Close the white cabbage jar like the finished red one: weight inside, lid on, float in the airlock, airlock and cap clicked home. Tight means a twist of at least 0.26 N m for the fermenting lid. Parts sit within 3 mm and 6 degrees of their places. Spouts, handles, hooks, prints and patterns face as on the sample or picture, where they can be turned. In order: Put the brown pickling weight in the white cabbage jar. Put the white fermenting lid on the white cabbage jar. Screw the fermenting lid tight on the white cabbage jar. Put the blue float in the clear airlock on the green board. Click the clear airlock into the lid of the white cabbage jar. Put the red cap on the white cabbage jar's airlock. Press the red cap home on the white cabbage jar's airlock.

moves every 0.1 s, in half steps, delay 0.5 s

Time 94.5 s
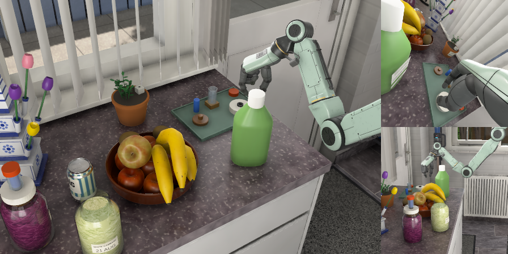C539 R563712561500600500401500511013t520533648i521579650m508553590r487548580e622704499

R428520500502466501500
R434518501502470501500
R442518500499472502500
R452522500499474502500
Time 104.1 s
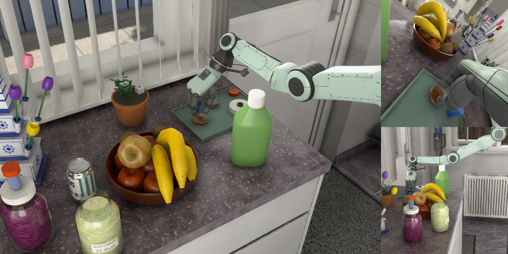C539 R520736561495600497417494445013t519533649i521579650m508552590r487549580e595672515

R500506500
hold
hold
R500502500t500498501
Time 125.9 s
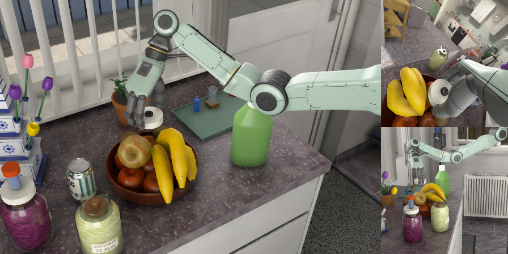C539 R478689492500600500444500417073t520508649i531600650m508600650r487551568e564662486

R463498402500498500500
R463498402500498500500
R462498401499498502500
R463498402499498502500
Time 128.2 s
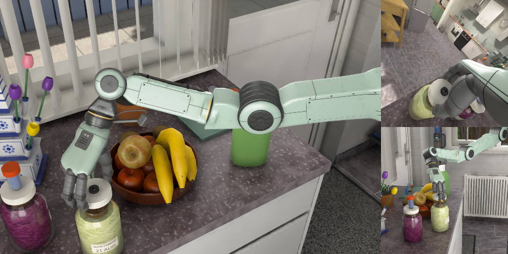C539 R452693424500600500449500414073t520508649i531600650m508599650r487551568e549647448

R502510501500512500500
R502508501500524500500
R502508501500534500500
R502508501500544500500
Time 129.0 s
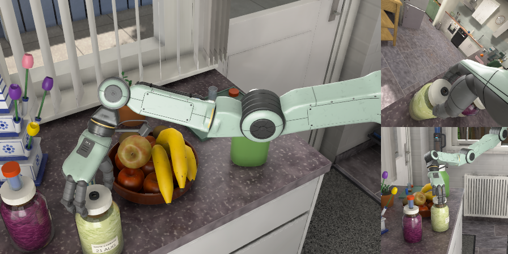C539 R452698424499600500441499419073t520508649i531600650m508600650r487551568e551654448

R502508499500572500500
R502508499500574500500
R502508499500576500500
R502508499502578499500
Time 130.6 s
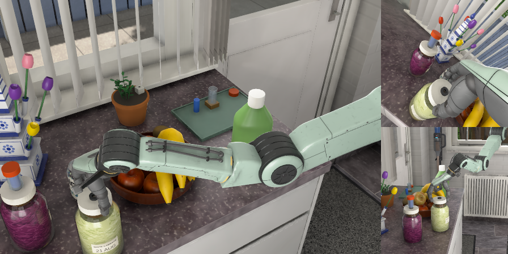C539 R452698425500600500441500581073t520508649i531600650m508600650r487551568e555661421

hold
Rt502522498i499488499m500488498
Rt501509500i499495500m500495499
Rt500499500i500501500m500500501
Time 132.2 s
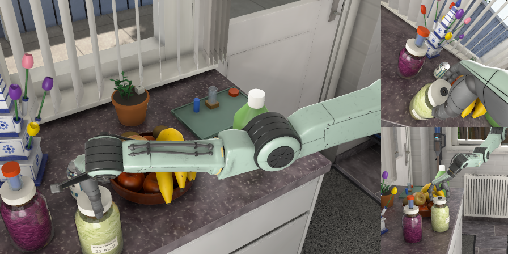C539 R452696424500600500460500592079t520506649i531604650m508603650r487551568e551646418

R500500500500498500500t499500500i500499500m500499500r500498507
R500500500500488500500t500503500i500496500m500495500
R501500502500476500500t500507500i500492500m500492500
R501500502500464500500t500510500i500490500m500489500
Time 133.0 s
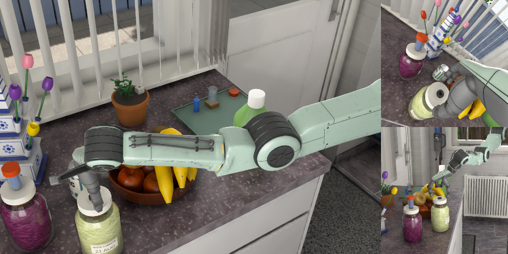C539 R452691424500600500457500590078t519507649i531604650m508604650r487548579e552648419

R500500500499430502500t500505499i500498499m500497499r500500499
R501500502498426499500t500500499i500499500m500499500r500501500
R499500502498424499500t500501500r500501500
R499500502498422499500r500500501
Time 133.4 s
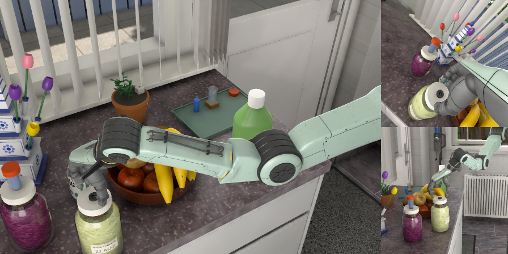C539 R452691424500600501429500570059t520517649i531595650m508595650r487548580e556663423

R500500500498426499500
R500498500498444499500
R500500500498464499500
R500500500498480499500
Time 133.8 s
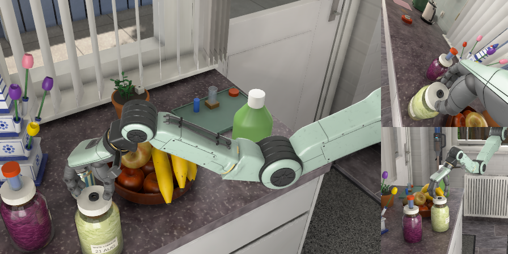C539 R452691424499600501403499525052t520520648i531592650m508592650r487548579e559672431

R502498501498492499500
R502500501
R500500500500500500500
hold
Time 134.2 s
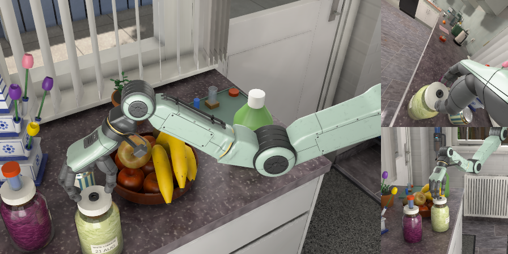C539 R452691424499600501404499473053t520520649i531592650m508592650r487548580e558671439

hold
hold
R500508500
R500514500
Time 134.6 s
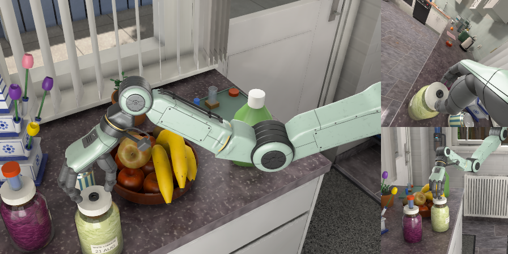C539 R452691424499600500407499464053t520520649i531592650m508592650r487548580e557670441

R500518500
R500516500500502500500
R500514500500516500500
R500514500500534500500
R500514500501554498500t500499500
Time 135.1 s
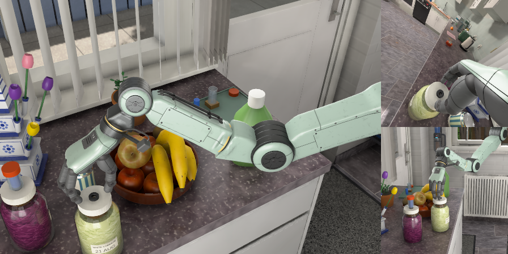C539 R452692424500600500407500464053t520520649i531592650m508592650r487548580e557670441

R500514500501570498500m500500499
R501514498500576500500
R501514498500578500500t501500500i500501500
R501514498501578498500
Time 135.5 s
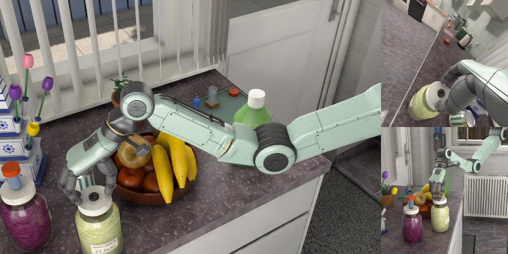C539 R452693424499600500404499472053t519520649i531592650m508592650r487548580e558671440

R501514498502572499500
R499512498502560499500t502499501m500500501
R498512499501552498500
R500512500500550500500t503499501
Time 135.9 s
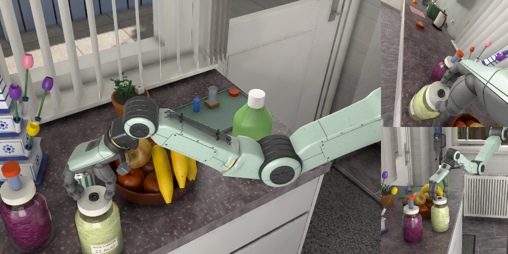C539 R452694424499600499403499523053t518520648i531592650m508592649r487548580e560673433

R501514498502548501500t503499500
R499514498502540499500t503499500
R499514498501532498500t503499500
R499510498500526500500
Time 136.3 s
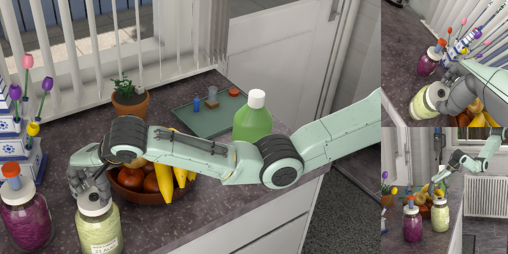C539 R452694424499600500426500567053t518520649i531592650m508592650r487548580e557666424

R499500498500516500500t503499500
R499492498m500501500
R500488500t499500500
R502488501500496500500
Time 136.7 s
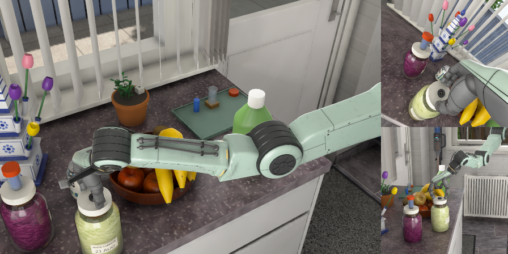C539 R452694424500600500452500588053t519520649i531592650m508592650r487548580e553653420

R501492502500484500500
R501498502500472500500m500499500
R499500502500462500500t499500500
R500502500500454500500
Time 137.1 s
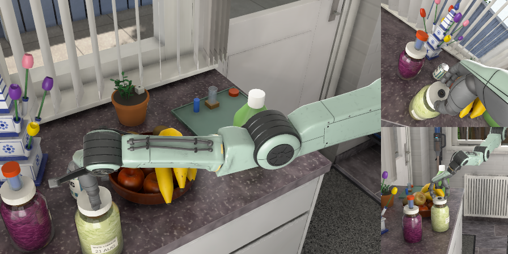C539 R452693424500600500460500592054t522519649i531593650m508593650r487548580e551645418

R502500501500448500500
R502500501500446500500
R502500501500438500500
R500500500500428500500
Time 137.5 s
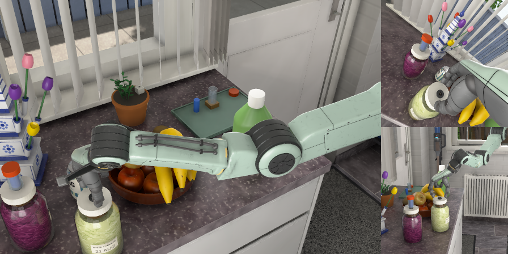C539 R452692424500600500447500585054t520520649i531593650m508593650r487548580e553652419

R499500502498424499500
R499500502498424499500
R499500502498424501500
R500500500498424499500
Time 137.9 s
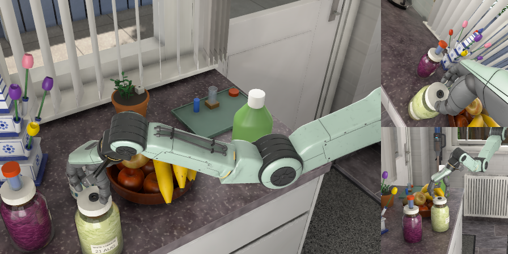C539 R452692424500600501417500556054t519520649i531593650m508592650r487548580e557666424

R500500500498424499500
R499500502498434499500
R499500502498450499500
R500500500496470499500
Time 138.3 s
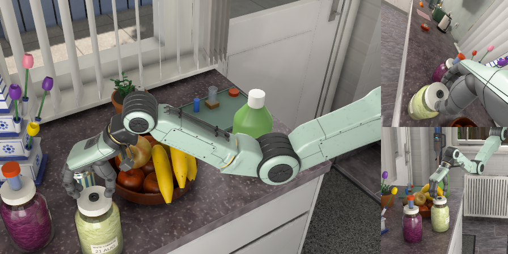C539 R452692424500600501400500502054t519520649i531593650m508592650r487548580e559672433

R502498501498488499500
hold
hold
R500502500
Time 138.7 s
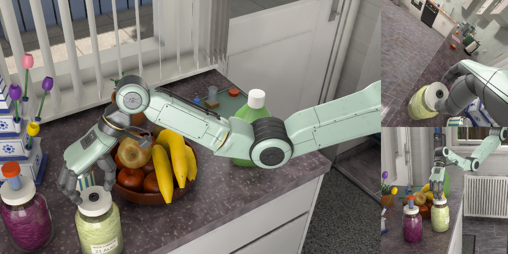C539 R452692424499600501413500451054t519520649i531593650m508592650r487548580e556668442

R500508500
R500514500
R500516500
R500516500500502500500
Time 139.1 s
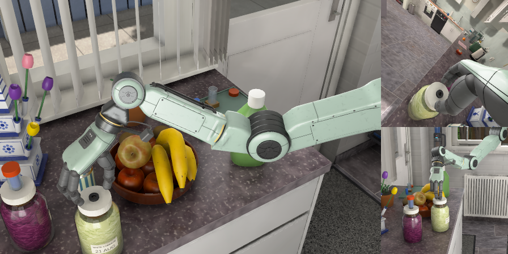C539 R452691424499600500418499443054t519520649i531593650m508592650r487548580e555665444

R502512501500516500500
R502514501500534500500
R501514498498552499500t501500500
R501514498498568499500t502500500
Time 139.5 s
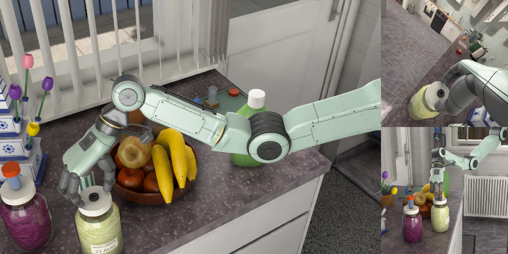C539 R452694424500600500418500443054t519520649i531593650m508592650r487548580e555665444

R501514498500574500500
R501514498500576500500m500501500
R499514498500578500500
R499514498502578501500t503500501i500499500
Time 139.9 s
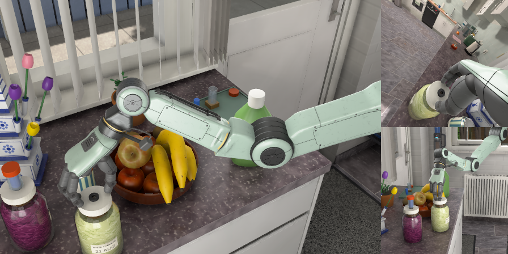C539 R452694424500600500409500458053t518520649i531593650m508592650r487548580e556668443

R499514498502578499500
R499514498501574498500
R499514498502562501500t502499500
R499514498502554501500
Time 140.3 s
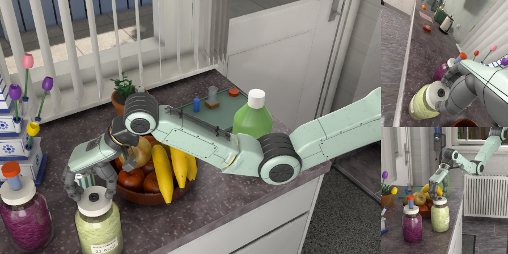C539 R452694424499600499401500513053t518520648i531593650m508592649r487548580e560674435

R499514498502552499500t503500500
R499514498502546499500
R499514498502538501500
R499510498500530500500i500501500
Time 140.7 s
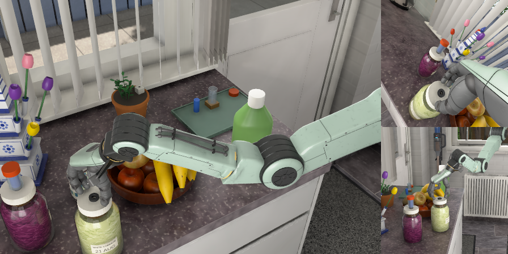C539 R452694424500600499423500564053t519520649i531592650m508592649r487548580e558667425

R499500498
R498492499t502499500
R500486500t499500500
R502486501500498500500t498500500
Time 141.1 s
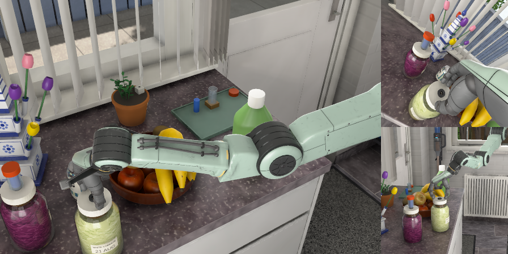C539 R452694424500600500451500587053t519520649i531592650m508593650r487548580e553654420

R504494501500486500500
R501498502500472500500
R499502502500462500500
R499500502500454500500
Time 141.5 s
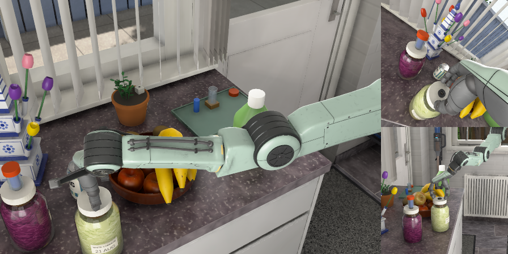C539 R452693424500600500460500591054t522520649i531593650m508593650r487548580e551646418

R502502501500448500500
R502500501499446502500
R502500501500438500500
R500500500500428500500
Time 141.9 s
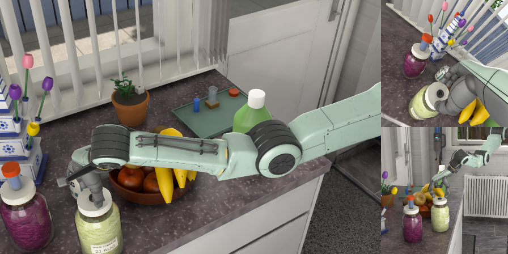C539 R452692424500600500447500584054t520520649i531593650m508593650r487548580e553652419

R499500502500424500500
R499500502498424499500
R499500502498424499500
R499500502498422499500
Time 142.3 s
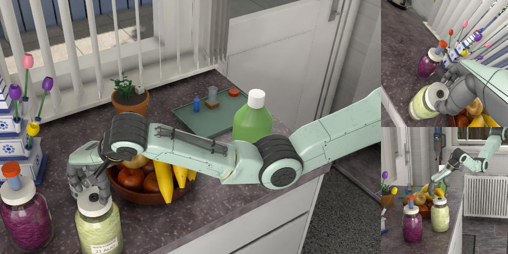C539 R452692424500600500417499556054t520520649i531593650m508593650r487548580e557666424

R500500500498424499500
R500500500498434499500
R499498502496450499500
R500500500496470499500
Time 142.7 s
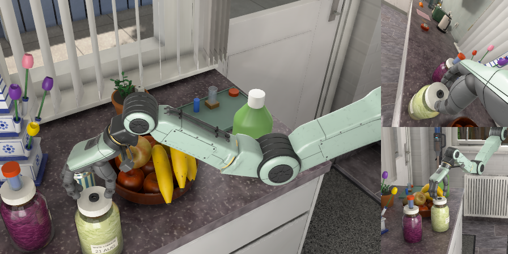C539 R452692424500600501400500502054t520520649i531593650m508593650r487548580e559673433

R502500501498488499500
hold
hold
R500500500
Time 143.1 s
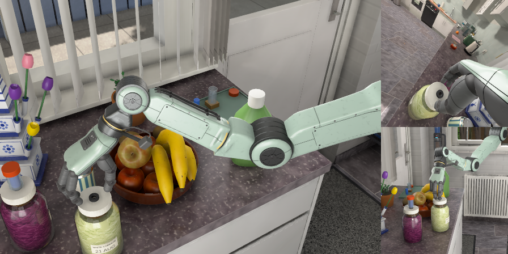C539 R452692424499600501413500450054t520520649i531593650m508593650r487548580e556668442

R500506500
R500512500
R500518500
R500516500500504500500
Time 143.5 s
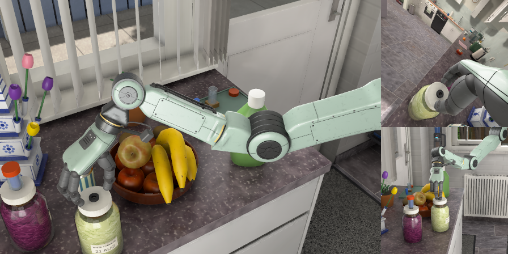C539 R452692424500600500418499442054t520520649i531593650m508593650r487548580e555665444

R502512501500516500500
R502510501501532498500m500500501
R500510500501552498500
R500512500501568498500
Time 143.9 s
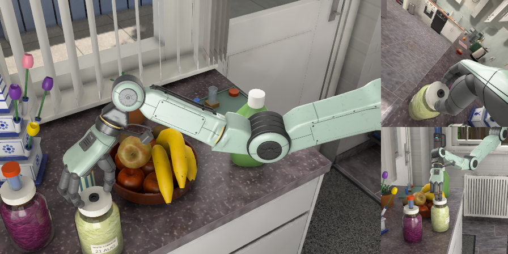C539 R452694424500600499418499443054t520520649i531593650m508593650r487548580e555665444

R502512501501576498500
R502512501501578498500t500502500
R501512498501578496500
R501512498501578496500m500499501
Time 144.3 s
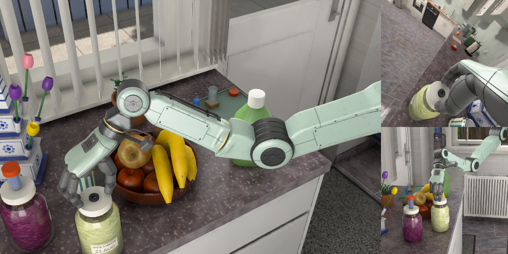C539 R452694424499600499409499458055t520519649i531593650m508593649r487548580e557669443

R501512498501578498500
R501512498501572498500t500502499
R501512498501562498500t501502499
R500512500499556498500
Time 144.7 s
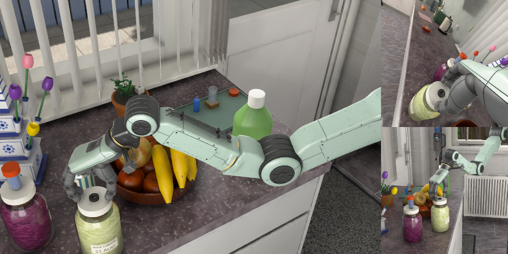C539 R452694424498600500401498514054t519519649i531593650m508593649r487548580e560675434

R500512500499554498500
R501512498499546498500
R501512498499536498500t501503500
R501508498499528498500t501503500
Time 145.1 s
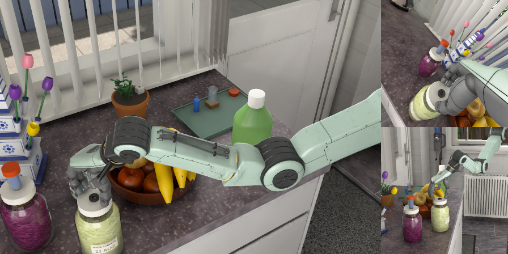C539 R452695424498600501423498564055t519519649i531593650m508593650r487548580e558669425

R501498498499516498500
R500490500
R500486500t500500501
R499488502498496499500t500499501
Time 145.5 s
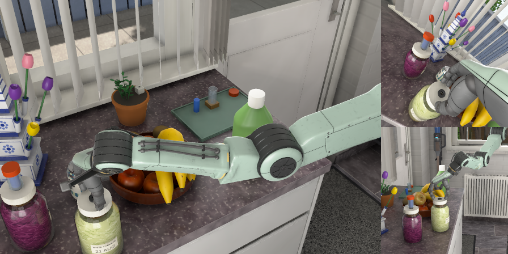C539 R452695424499600501451498587055t519519648i531593650m508593650r487548580e554655420

R502494501498484499500
R502498501500474500500t500499500
R501500502500462500500
R499500502500454500500
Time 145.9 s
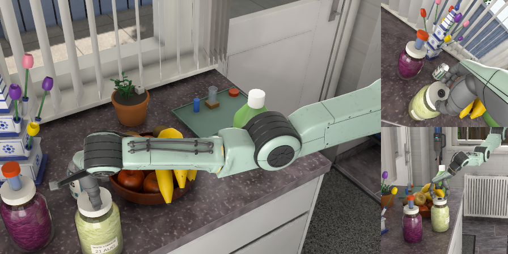C539 R452694424500600501460499592052t520522648i531593650m508592650r487548580e551645418

R502502501500450500500
R502500501499448502500
R501500502498440499500
R500500500498430499500
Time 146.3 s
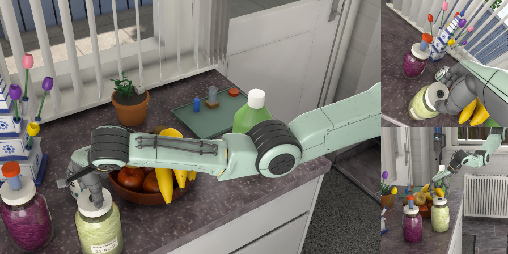C539 R452692424500600501447499585053t520520649i531593650m508592650r487548580e553652419

R499500502500426500500
R499500502500422500500
R500500500498422499500
R500500500498422499500
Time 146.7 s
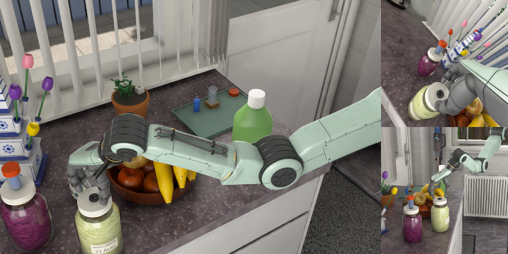C539 R452692424500600501418499557053t520520649i531593650m508592650r487548580e557666424

R499500502498424499500
R499500502496428499500
R500500500496436499500
R500498500498442499500
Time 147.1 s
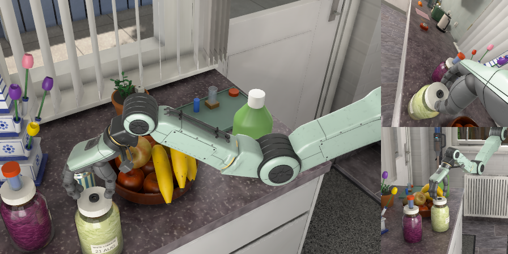C539 R452692424500600501400500503053t520520649i531593650m508592650r487548580e559673433

R500498500498446499500
R502498501498454499500
R501500502500464500500
R500500500500470500500
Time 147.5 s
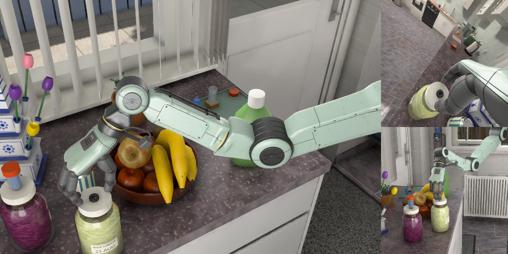C539 R452692424500600500414500449053t520520649i531593650m508592650r487548580e556668442

R501498498498482499500
hold
R502500501500500500500
hold
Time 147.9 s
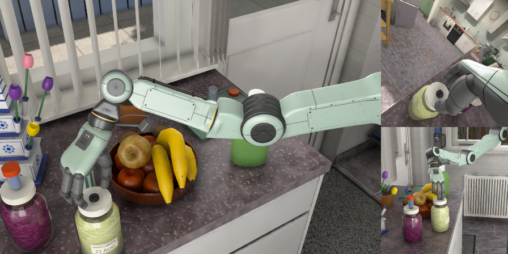C539 R452692424500600500440500420053t520520649i531593650m508592650r487548580e551655447

hold
R500506500
R500512500
R500516500
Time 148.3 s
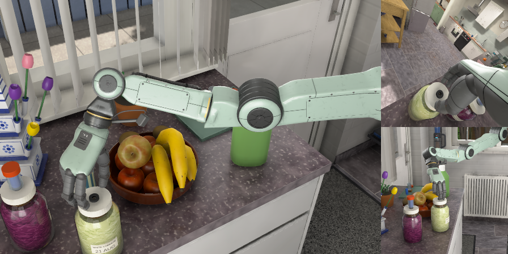C539 R452692424500600499449499414053t520520649i531593650m508592650r487548580e548645448

R500518500
R502520501500512500500m500501500
R502530501501526498500
R500540500501534498500
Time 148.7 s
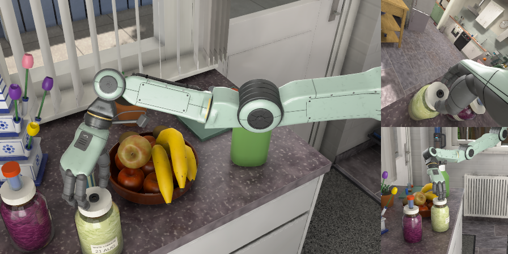C539 R452693424500600499449499414053t520520649i531593650m508592650r487548580e548646448

R499550502499538498500i500499500m500501500
R499552502499542496500
R499552502500550494500t502502500
R498550501500556494500t502503500i500498500m500500501r500500499
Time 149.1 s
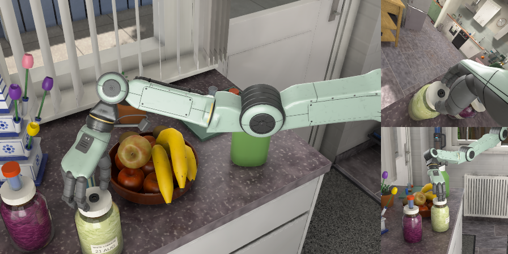C539 R452695424499600500444499417054t518520649i531593650m508592650r487548580e549649448

R498550501499556496500t502507500i500496500m500498501r500500497
R499550502499556496500t502512499i499494499m500496500r500500496
R499550502500556494500
R499550502500556494500r500500496
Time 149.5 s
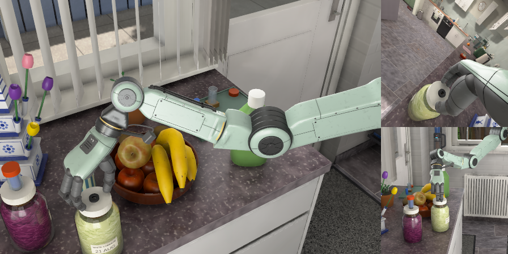C539 R452695424497600500422498438055t518519648i531593650m508593648r487548580e554663445

R499550502499556496500t505511500m499495501
R499550502499558496500r500500497
R499550502499558496500r500501497
R499550502500558494500t508508500i499496500m499497501r500501497
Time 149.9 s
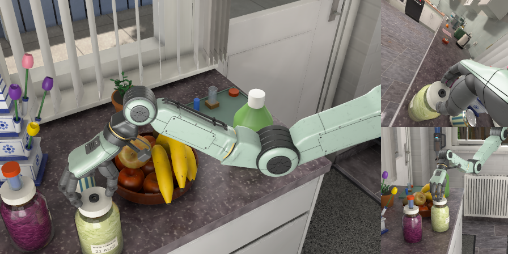C539 R452695424497600500403497476054t516520648i531592650m509593648r487549577e559673440

R499550502500560494500t509506500i499497500m499498501r500501497
R498548499499546496500t509504500m499499501r500501497
R500548500t509502501i500498500m499500502r500501499
Ri500499500r500500501
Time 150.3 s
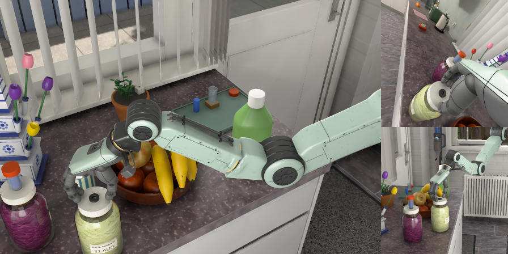C539 R452695424497600500402497517052t511521648i531592650m509592648r487549573e561675433

Rt509501501r500500503
hold
R500548500499512496500m500501502r500499503
R500548500499526496500t509499501i499500500m500502502r500499504
